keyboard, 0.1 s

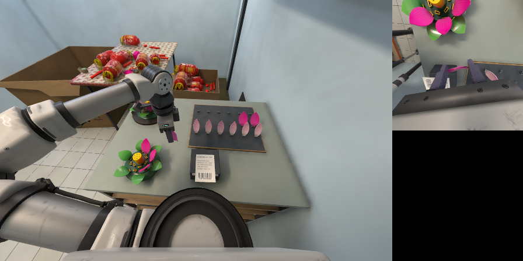R -103 406 320, 1 100 -4, -20 4 98, 47. Base. Head 0 50. Camera 568, 0 77 64, 100 0 0

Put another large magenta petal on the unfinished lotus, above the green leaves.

> a23 r1 s16 q8 x6
